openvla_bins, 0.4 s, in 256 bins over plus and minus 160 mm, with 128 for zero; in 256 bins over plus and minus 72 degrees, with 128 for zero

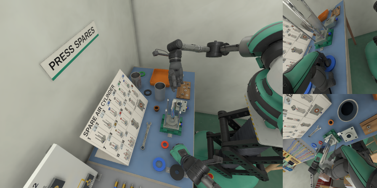R 162 -34 663, -4 78 -63, 11 63 77, 13, tips 15 27 125, 16 66 125, 6 44 74, -10 40 66, -21 39 60. L 199 320 678, 9 66 74, 26 70 -66, 11, tips 17 -28 106, 18 -65 107, 6 -43 75, -10 -40 67, -22 -39 60. Base. Camera 729, -10 -67 -74

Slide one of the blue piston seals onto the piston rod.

128 128 128 128 128 128 34 128 128 128 128 128 128 128 128 128 128 128 128 128 128 128 128 128 128 128 128 128 11 128 128 128 128 130 128 128 128 128 128 128 128 128 128 128 128 128 128
